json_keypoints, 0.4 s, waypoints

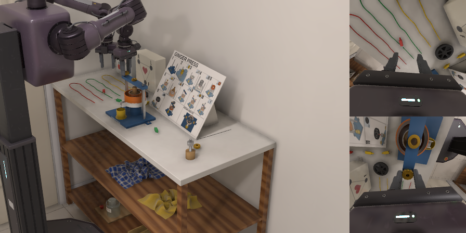R 494 71 199, 0 0 -100, -98 -18 0, 29. L 547 309 151, 0 0 -100, 64 -77 0, 48. Base. Camera -760 -1754 1040, 58 68 -44, 76 -65 0
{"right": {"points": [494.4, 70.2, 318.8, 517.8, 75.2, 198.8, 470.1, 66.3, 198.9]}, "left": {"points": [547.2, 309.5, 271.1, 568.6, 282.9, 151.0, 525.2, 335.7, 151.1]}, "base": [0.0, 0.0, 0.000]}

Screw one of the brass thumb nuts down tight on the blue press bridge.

{"right": {"points": [493.0, 70.5, 316.0, 500.6, 64.4, 196.0, 485.5, 77.8, 196.1]}, "left": {"points": [547.3, 309.6, 271.0, 568.6, 282.9, 151.0, 525.2, 335.8, 151.0]}}
